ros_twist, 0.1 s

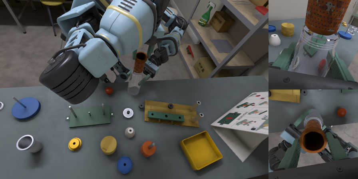R 321 -246 271, 0 -1 -100, -77 -64 1, 52. L 316 -256 126, -32 -94 -15, -95 32 0, 66. Base. Camera 426 -653 638, -14 54 -83, 90 42 13

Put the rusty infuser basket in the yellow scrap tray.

right_twist: {linear: {x: 0.119, y: -0.047, z: 0.034}, angular: {x: 0.00, y: 0.00, z: -0.07}}
right_gripper: {position: 0.047}
left_twist: {linear: {x: 0.000, y: 0.000, z: 0.000}, angular: {x: 0.00, y: 0.00, z: 0.00}}
left_gripper: {position: 0.055}
cmd_vel: {linear: {x: 0.000, y: 0.000}, angular: {z: 0.00}}
